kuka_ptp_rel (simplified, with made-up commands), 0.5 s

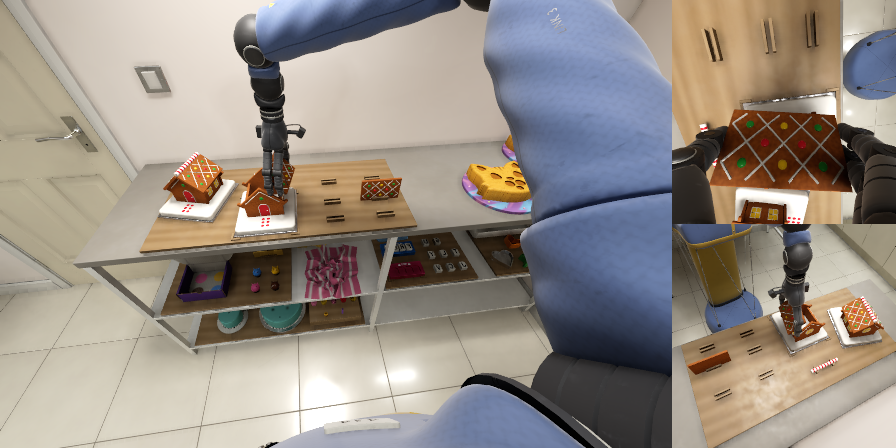R joints 117 18 -118 93 -67 24 3, 823 -29 158, 2 4 -100, -95 32 -1, 134, tips 0 -80 177, 15 76 178, -15 77 179. Torso joints 656. Base. Camera 136 -25 613, 67 -18 -72, -26 -97 0

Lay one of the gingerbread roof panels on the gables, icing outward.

PTP_REL {A1 0.08, A2 -5.86, A3 -2.06, A4 -3.34, A5 -1.80, A6 1.66, A7 -8.83}
GRIP(119.4)
SET_base({forward 0.0, left -0.1, turn_left -0.05})
